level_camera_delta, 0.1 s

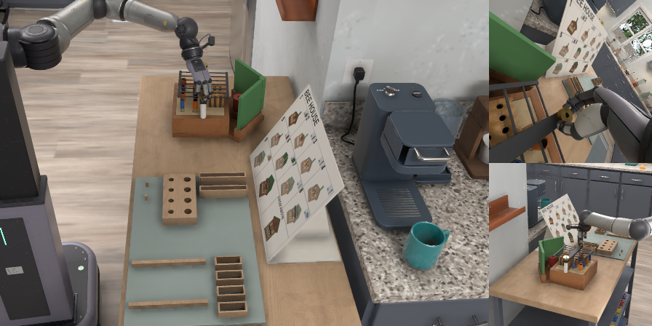R -70 921 1385, 0 100 1, 47 1 -88, 19, tips 12 24 104, 20 56 105, 5 56 105, -8 37 46. Base. Camera 1897, 4 65 76, 100 -6 0

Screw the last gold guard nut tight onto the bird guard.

R500499500499566500485t504515496i498491498m500493497r500500500 B500500500
